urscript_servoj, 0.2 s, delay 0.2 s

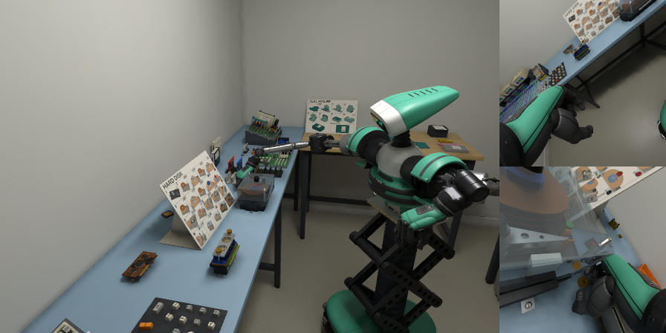R joints 63 72 -60 64 101 -50 -33, 564 -536 -4, 0 -1 -100, 97 26 0, 19, tips 17 23 106, 17 70 107, 6 43 74, -10 40 66, -22 39 59. L joints 81 122 -55 124 124 -68 -24, 330 403 224, -1 0 -100, -87 50 1, 21, tips 15 -22 125, 15 -72 126, 7 -43 74, -10 -40 66, -21 -39 60. Torso joints 232. Base. Camera 955 1002 762, -25 -90 -37, -96 27 -2
servoj([1.1073, 1.2559, -1.0462, 1.1186, 1.7674, -0.8747, -0.5792]) # right
rq_move(204) # right
set_thumb([0.017, 0.023, 0.106]) # right
set_index([0.017, 0.070, 0.107]) # right
set_middle([0.006, 0.043, 0.074]) # right
set_ring([-0.010, 0.040, 0.066]) # right
set_little([-0.022, 0.039, 0.059]) # right
servoj([1.4152, 2.1211, -0.9585, 2.1697, 2.1623, -1.1845, -0.4162]) # left
rq_move(200) # left
set_thumb([0.015, -0.022, 0.125]) # left
set_index([0.015, -0.072, 0.126]) # left
set_middle([0.007, -0.043, 0.074]) # left
set_ring([-0.010, -0.040, 0.066]) # left
set_little([-0.021, -0.039, 0.060]) # left
set_torso([0.232])
set_base([0.000, 0.000, 0.0000])

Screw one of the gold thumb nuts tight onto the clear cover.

servoj([1.1072, 1.2545, -1.0470, 1.1170, 1.7667, -0.8754, -0.5795]) # right
rq_move(227) # right
set_thumb([0.018, 0.028, 0.106]) # right
set_index([0.018, 0.063, 0.107]) # right
set_middle([0.006, 0.044, 0.074]) # right
set_little([-0.021, 0.039, 0.059]) # right
servoj([1.4149, 2.1206, -0.9576, 2.1697, 2.1620, -1.1849, -0.4154]) # left
set_little([-0.021, -0.039, 0.059]) # left
set_base([0.000, 0.000, 0.0001])
